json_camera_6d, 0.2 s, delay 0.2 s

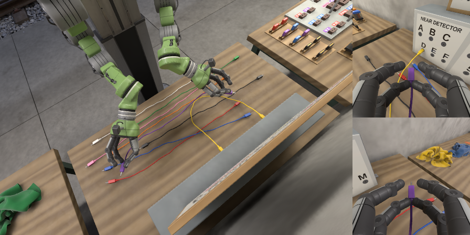R -188 154 567, -11 99 5, -99 -11 3, 20, tips 18 -18 146, 18 18 146, -18 9 144, -18 -9 144. L 197 -117 654, 88 37 28, -25 88 -40, 20, tips 18 18 147, 18 -18 147, -18 -8 145, -18 9 145. Base. Camera 710, -10 -43 -90
{"right": {"position": [-0.188, 0.154, 0.567], "rotation": [-0.031, 0.047, -0.998, -0.993, -0.114, 0.025], "gripper": 0.020, "thumb": [0.018, -0.018, 0.146], "index": [0.018, 0.018, 0.146], "middle": [-0.018, 0.009, 0.144], "ring": [-0.018, -0.009, 0.144]}, "left": {"position": [0.197, -0.117, 0.654], "rotation": [0.400, -0.283, -0.872, -0.246, 0.883, -0.399], "gripper": 0.020, "thumb": [0.018, 0.018, 0.147], "index": [0.018, -0.018, 0.147], "middle": [-0.018, -0.008, 0.145], "ring": [-0.018, 0.009, 0.145]}, "base": [0.000, 0.000, 0.000]}

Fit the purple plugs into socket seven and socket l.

{"right": {"position": [-0.142, 0.157, 0.560], "rotation": [0.148, 0.015, -0.989, -0.979, 0.146, -0.144], "gripper": 0.020, "thumb": [0.018, -0.018, 0.146], "index": [0.018, 0.018, 0.147], "middle": [-0.018, -0.008, 0.135], "ring": [-0.018, 0.008, 0.135]}, "left": {"position": [0.152, -0.049, 0.627], "rotation": [0.345, -0.159, -0.925, -0.518, 0.789, -0.329], "gripper": 0.020, "thumb": [0.018, 0.018, 0.147], "index": [0.018, -0.018, 0.147], "middle": [-0.018, 0.009, 0.136], "ring": [-0.018, -0.008, 0.136]}, "base": [0.000, 0.000, 0.000]}
